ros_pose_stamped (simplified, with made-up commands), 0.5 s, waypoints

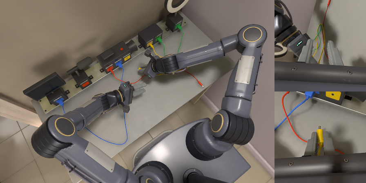R 535 -140 78, 57 30 -77, 46 -89 -1, 11. L 424 -69 132, -12 -94 -32, -25 35 -90, 29. Base. Camera 155 119 954, 31 -17 -94, -57 -82 -4
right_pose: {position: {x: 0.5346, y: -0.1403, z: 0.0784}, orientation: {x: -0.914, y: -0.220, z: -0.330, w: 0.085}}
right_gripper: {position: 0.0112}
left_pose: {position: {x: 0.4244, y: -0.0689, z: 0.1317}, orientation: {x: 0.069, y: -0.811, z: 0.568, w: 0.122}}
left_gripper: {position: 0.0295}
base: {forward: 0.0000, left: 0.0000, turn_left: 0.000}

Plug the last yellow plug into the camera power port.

right_pose: {position: {x: 0.5805, y: -0.1256, z: 0.0787}, orientation: {x: -0.939, y: -0.047, z: -0.340, w: 0.018}}
right_gripper: {position: 0.0003}
left_pose: {position: {x: 0.4245, y: -0.0687, z: 0.1317}, orientation: {x: 0.069, y: -0.811, z: 0.568, w: 0.122}}
base: {forward: -0.0001, left: 0.0001, turn_left: 0.000}
